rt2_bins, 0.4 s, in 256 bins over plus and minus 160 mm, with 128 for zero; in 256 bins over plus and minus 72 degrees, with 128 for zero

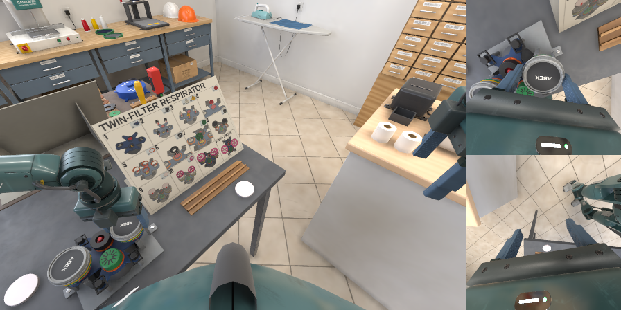R 334 -328 316, 0 1 -100, -91 41 1, 88. L 345 262 98, 1 0 -100, 14 -99 0, 77. Base. Head 0 45. Camera 111 0 571, 71 0 -70, 0 -100 0

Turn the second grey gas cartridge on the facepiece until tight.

0 128 128 128 128 128 128 52 128 128 128 128 128 144 85 128 128 128 128 128
